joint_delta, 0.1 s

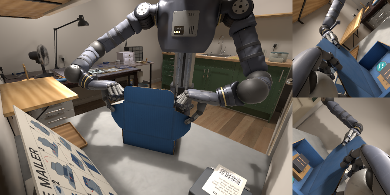R joints 31 52 -46 84 130 -68 -107, 469 -194 186, 13 53 -84, -21 84 50, 34, tips 15 13 124, 15 80 125, 6 43 74, -10 40 66, -21 39 60. L joints 19 23 -24 93 92 -73 -85, 466 46 185, 15 -53 -84, 19 85 -50, 34, tips 15 -13 124, 15 -81 125, 6 -43 74, -10 -40 66, -22 -39 59. Torso joints 842. Base. Camera 932 77 440, -87 -30 -39, -32 95 0

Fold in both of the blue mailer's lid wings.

R427533536561526608515500t500500500i500500500m500500500r500500501l501500500 L435504526563461584554500t500500500i500500500m500500500r500500500l501500499 B500500500
